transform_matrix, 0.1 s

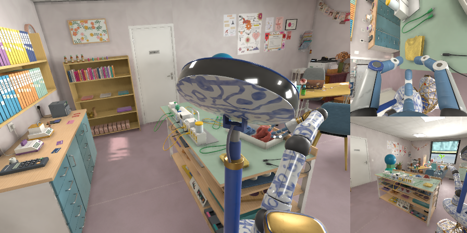R 580 -82 1106, 19 80 -57, -12 -55 -82, 29, tips 0 -22 147, 19 11 146, -20 11 146. Base. Camera -562 161 1660, 89 29 -36, 27 -96 -8
matrix: 0.974 -0.121 0.190 0.580 -0.225 -0.555 0.801 -0.082 0.009 -0.823 -0.568 1.106; gripper: 0.029; thumb: 0.000 -0.022 0.147; index: 0.019 0.011 0.146; middle: -0.020 0.011 0.146
base: 0.000 0.000 0.000

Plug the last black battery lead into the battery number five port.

matrix: 0.974 -0.121 0.190 0.580 -0.225 -0.555 0.801 -0.082 0.009 -0.823 -0.568 1.105; thumb: 0.000 -0.023 0.147; index: 0.020 0.011 0.147; middle: -0.019 0.011 0.146
base: -0.001 -0.030 0.019
